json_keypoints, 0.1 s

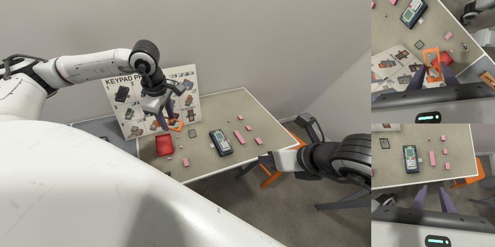R 422 -140 141, 37 11 -92, 49 -87 9, 40. L 378 247 167, 10 -5 -99, -98 -15 -9, 50. Base. Head 28 52. Camera 136 36 558, 54 29 -79, 48 -88 0
{"right": {"points": [378.2, -152.9, 252.0, 407.5, -113.9, 138.3, 437.1, -166.0, 144.0]}, "left": {"points": [366.5, 253.2, 285.9, 344.2, 241.9, 163.5, 412.8, 252.1, 169.9]}, "base": [0.0, 0.0, 0.000], "head": [0.497, 0.908]}

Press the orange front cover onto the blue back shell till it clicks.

{"right": {"points": [378.2, -152.9, 252.5, 407.5, -113.6, 138.9, 437.1, -165.7, 144.5]}, "left": {"points": [396.0, 201.0, 273.8, 374.4, 197.9, 151.3, 439.1, 190.1, 157.6]}}
